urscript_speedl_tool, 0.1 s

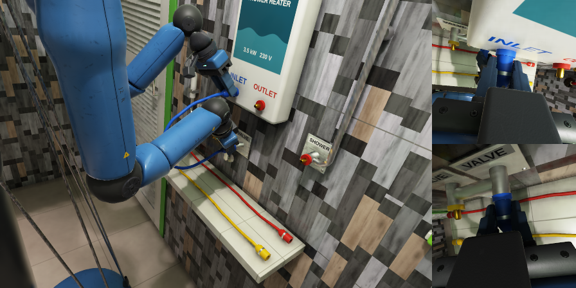R 101 451 793, 29 78 55, 58 31 -75, 23. L 71 250 782, 59 79 17, 58 -27 -76, 22. Base. Camera 627, 7 49 87, 99 -13 0

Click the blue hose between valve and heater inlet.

speedl(in_tool([0.004, -0.001, 0.003, 0.00, 0.00, 0.00]), a=5) # right
rq_move(153) # right
speedl(in_tool([0.004, 0.000, 0.003, 0.00, 0.04, 0.03]), a=5) # left
rq_move(151) # left
set_base([-0.003, 0.000, 0.00])
